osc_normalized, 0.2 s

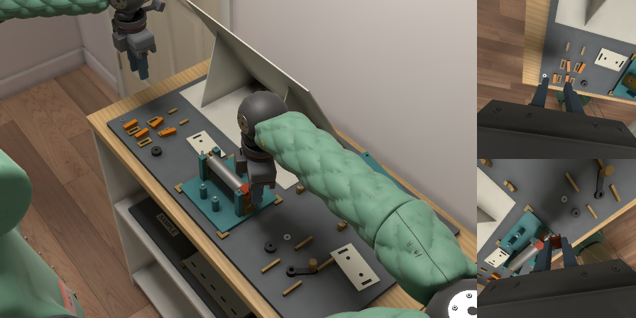R 563 -16 131, -4 3 -100, -45 -89 -1, 20. L 542 419 170, 0 0 -100, 5 -100 0, 30. Camera 109 -620 1033, 39 56 -73, 82 -57 -1

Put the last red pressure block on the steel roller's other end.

[0.000, 0.288, 0.090, 0.010, 0.010, 0.213, 1.00, 0.000, -0.001, 0.000, 0.000, 0.000, 0.000, 0.46]
